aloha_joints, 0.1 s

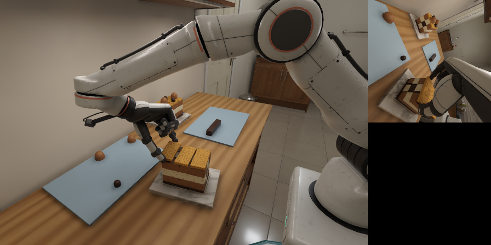R joints -23 41 73 -78 129 47, 574 101 145, -52 -13 -84, 21 -98 1, 61, tips 19 8 176, 22 118 178, 9 62 96, -14 59 85, -31 57 77. Torso joints 537. Base. Camera 261 506 509, 46 -75 -47, -85 -52 -1
[-0.407, 0.721, 1.267, -1.368, 2.250, 0.824, 0.45, 0.019, 0.008, 0.176, 0.022, 0.118, 0.178, 0.009, 0.062, 0.096, -0.014, 0.059, 0.085, -0.031, 0.057, 0.077, 0.537, 0.000, 0.000, 0.000]

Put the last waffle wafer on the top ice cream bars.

[-0.409, 0.707, 1.303, -1.336, 2.207, 0.872, 0.34, 0.019, 0.014, 0.177, 0.021, 0.113, 0.178, 0.009, 0.062, 0.096, -0.015, 0.059, 0.085, -0.030, 0.057, 0.077, 0.537, 0.000, 0.000, 0.000]
